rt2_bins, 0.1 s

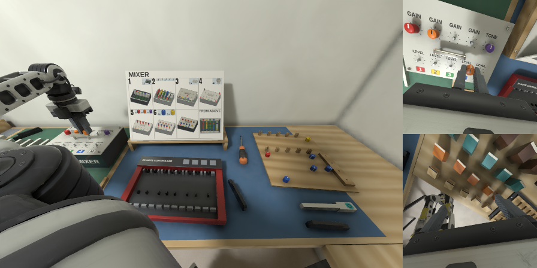R 293 -407 247, 0 0 -100, 0 -100 0, 110. L 141 689 144, 0 -2 -100, 65 -76 1, 18. Base. Head 40 37. Camera 106 56 456, 61 51 -61, 64 -77 0

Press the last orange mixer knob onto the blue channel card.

0 128 128 128 128 128 128 0 135 135 128 128 128 128 255 128 128 128 128 128
